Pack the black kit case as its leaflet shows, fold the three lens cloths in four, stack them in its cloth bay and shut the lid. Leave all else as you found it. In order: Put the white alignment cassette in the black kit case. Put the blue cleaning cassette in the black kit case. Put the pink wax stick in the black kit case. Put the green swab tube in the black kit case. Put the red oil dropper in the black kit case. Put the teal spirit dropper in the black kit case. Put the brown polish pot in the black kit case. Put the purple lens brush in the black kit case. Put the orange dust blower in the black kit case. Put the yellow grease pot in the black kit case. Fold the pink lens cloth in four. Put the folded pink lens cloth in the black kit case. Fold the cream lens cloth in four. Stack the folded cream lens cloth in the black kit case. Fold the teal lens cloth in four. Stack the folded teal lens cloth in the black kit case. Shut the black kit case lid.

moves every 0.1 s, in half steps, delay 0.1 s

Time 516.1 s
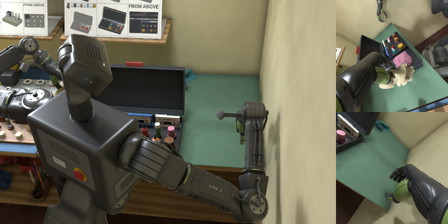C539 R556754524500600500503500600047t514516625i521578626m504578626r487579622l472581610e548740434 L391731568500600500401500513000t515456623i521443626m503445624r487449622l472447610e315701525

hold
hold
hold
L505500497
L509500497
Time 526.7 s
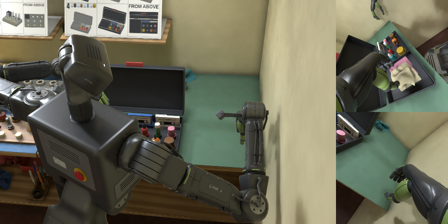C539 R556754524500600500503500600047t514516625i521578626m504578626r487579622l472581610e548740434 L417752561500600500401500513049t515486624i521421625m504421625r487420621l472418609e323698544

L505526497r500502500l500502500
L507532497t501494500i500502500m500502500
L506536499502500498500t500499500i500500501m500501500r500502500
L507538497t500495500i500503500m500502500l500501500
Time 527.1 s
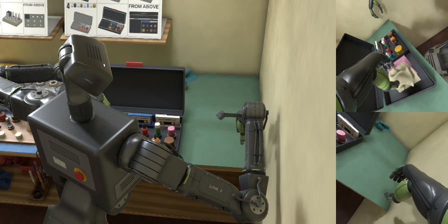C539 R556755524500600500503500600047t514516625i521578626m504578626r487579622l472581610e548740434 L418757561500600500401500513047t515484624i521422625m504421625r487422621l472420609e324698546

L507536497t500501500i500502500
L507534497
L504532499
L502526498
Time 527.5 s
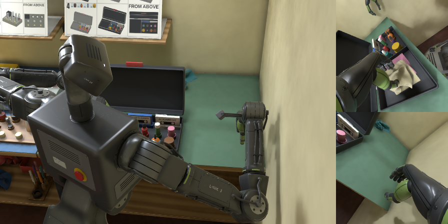C539 R556755524500600500503500600047t514516625i521578626m504578626r487579622l472581610e548740434 L420765561500600500401500513043t515482624i521424625m504423625r487423621l472421609e326699549

L500524498
L500520498
L500516498
L500512498
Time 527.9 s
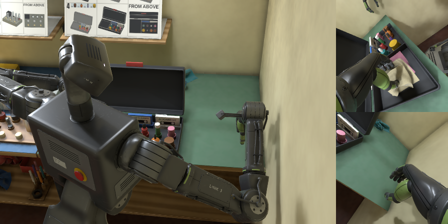C539 R556755524500600500503500600047t514516625i521578626m504578626r487579622l472581610e548740434 L420771561501600500401500513044t515483624i521424625m504423625r487423621l472421609e327700550

L500506498
hold
hold
L500500500
L500502500
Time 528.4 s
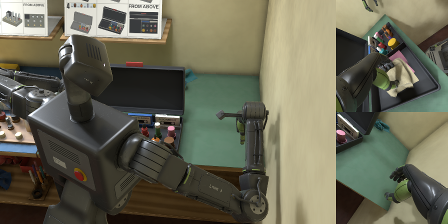C539 R556755524500600500503500600047t514516625i521578626m504578626r487579622l472581610e548740434 L420773561501600501401500513044t515483624i521424625m504423625r487423621l472421609e327700551

L498506498
L498508498
L500508498
L500508498
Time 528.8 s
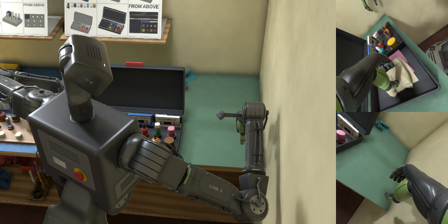C539 R556755524500600500503500600047t514516625i521578626m504578626r487579622l472581610e548740434 L420774561501600501401500513044t515483624i521424625m504423625r487423621l472421609e328700551

L498506500
L498506500
L500506498
L500506498
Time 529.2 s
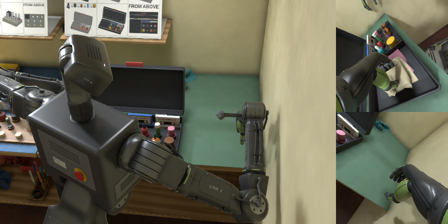C539 R556755524500600500503500600047t514516625i521578626m504578626r487579622l472581610e548740434 L420776561501600501401501513044t515483624i521424625m504423625r487423621l472421609e328700552

L498506500
L498504500
L500498500
Lr501501500
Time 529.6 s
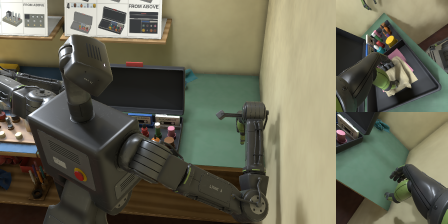C539 R556755524500600500503500600047t514516625i521578626m504578626r487579622l472581610e548740434 L420777561501600501401501513044t515483624i521424625m504423625r487423621l472421609e328701552

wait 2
L498500498
hold
Lm500501500r499500500
Lt500502500i500498500m500499500r499499501l500499500
Lr499498501
L501500496t500503500i500497500m500497500r500497500l500498500
Lt500503500m500497500r500497500
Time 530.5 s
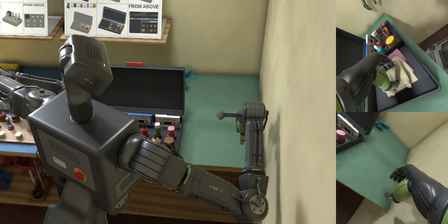C539 R556755524500600500503500600047t514516625i521578626m504578626r487579622l472581610e548740434 L420777561501600501401501513046t515484624i521423625m504423625r487422622l472420609e328701552

L501500494t500504500i500497500m500495500r500496500l500497500
L501498494t501504500
L501498494t501505500i500497500m500495500l500497500
L501500496t500502500m500496501
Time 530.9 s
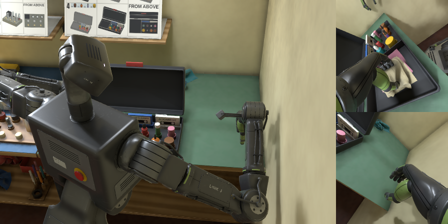C539 R556755524500600500503500600047t514516625i521578626m504578626r487579622l472581610e548740434 L420777560501600501401500513053t515487624i521420625m504419625r487418622l472417610e328701552

L501500494t500502500i500497500m500496500r500498499l500497500
Lm500499500
L501500494t500502500i500497500m500498500r500497500l500497500
Lt500502500
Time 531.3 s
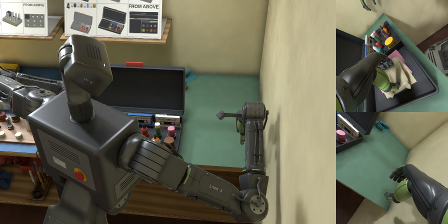C539 R556755524500600500503500600047t514516625i521578626m504578626r487579622l472581610e548740434 L421777559501600501401500513059t515490624i521417625m504415625r487417621l472414609e328701552

L501500494t500504500i500496500m500497500r500497500l501498500
hold
L499500494t500505500i500495500m501496500r500497500l500498499
Lt501504500i500495500
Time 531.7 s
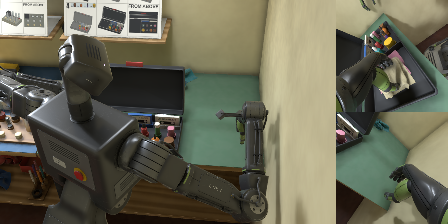C539 R556755524500600500503500600047t514516625i521578626m504578626r487579622l472581610e548740434 L421777558501600501401500513064t515493624i521414625m504413625r487414622l473411609e328701553

L501500496t501505500i500494500m501496500r500497500l500497499
L501500496t500502500m500496500
L501498494t500502500i500495500m500495500r500497500l499495498
L501498494
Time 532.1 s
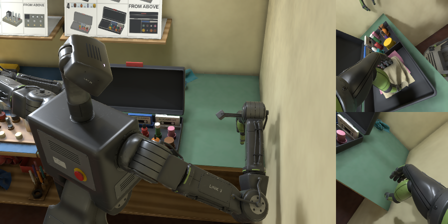C539 R556755524500600500503500600047t514516625i521578626m504578626r487579622l472581610e548740434 L421777558501600501401501513074t515498624i521409625m505409625r487411622l473410609e328701553

L501500494t499500500l500498499
Lt500499500r500501500l500499500
Lt500494500i500503500m500502500r500503500l499500500
Lt501490500i500505500m500503500l499500500
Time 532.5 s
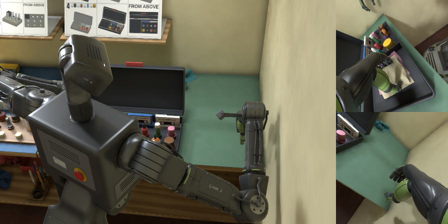C539 R556755524500600500503500600047t514516625i521578626m504578626r487579622l472581610e548740434 L421777557501600501401501513077t515498624i521406625m505406625r487409622l473410609e329701553

Lt501488500i500507500m500504500
Lt500493500m500504500r500504500l500502500
Li500505500m500505500r500505500l500505500
Lt499499500i500504500m500505500r500506500l500506500
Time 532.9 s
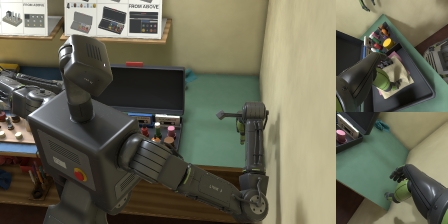C539 R556755524500600500503500600047t514516625i521578626m504578626r487579622l472581610e548740434 L421777557501600501401501513061t516487624i521411625m505410625r487412622l472411609e329701553

Lr500505500
Lt500499500i500503500m499503500r500504500l500503500
Lr500503500
Lm500502500l500502500
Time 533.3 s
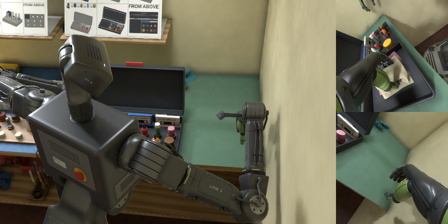C539 R556755524500600500503500600047t514516625i521578626m504578626r487579622l472581610e548740434 L421777557501600501401501513056t515486624i521415625m504415625r487419622l472417609e329701553

Lr500502500l500502500
L498496500
L498490500m500501500r500502500
L500482500
L500476500i500501500m500501500l500501500
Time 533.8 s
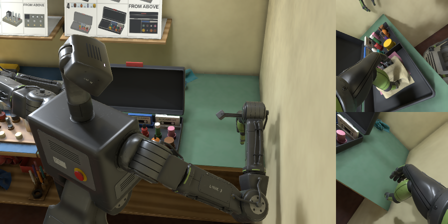C539 R556755524500600500503500600047t514516625i521578626m504578626r487579622l472581610e548740434 L421776557500600501401500513055t515486624i521416625m504417625r487421622l472419609e328701552

L500472500
L498466500498500502500t500501500r500499500l500500501
L496460499t500505500i500497500m500497500r500494500l501497501
L492456501t500508500i500496500m500495500r500491500l501493500
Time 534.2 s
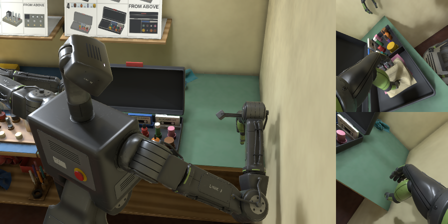C539 R556755524500600500503500600047t514516625i521578626m504578626r487579622l472581610e548740434 L421770557500600500401500513054t515486624i521417625m504417625r487421622l472420610e327700551

L488450502t500508500i500495500m500495500r500491500l501493500
L485442504t500503500i500499500m500499500r500496500l500495499
L483440503
L486442502t500496500i500502500m500501500r500502500l499501500
